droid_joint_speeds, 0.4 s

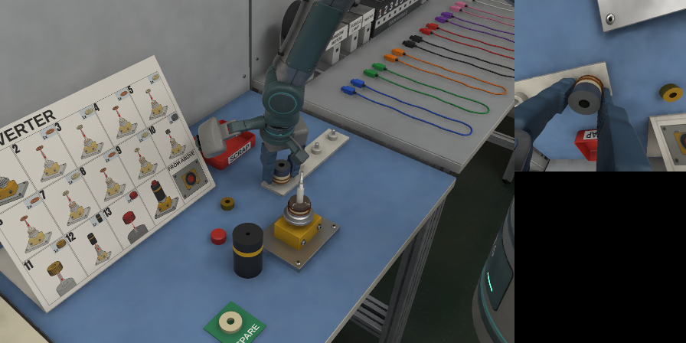R joints 16 61 97 -31 13 63, 601 -191 25, 14 -16 -98, 75 66 0, 40. Torso joints 337. Base. Camera 334 632 748, 26 -73 -64, -94 -34 1

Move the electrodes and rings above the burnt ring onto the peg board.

[0.00, 0.01, 0.00, 0.02, -0.01, -0.02, 0.38, 0.000, 0.000, 0.000, 0.000]
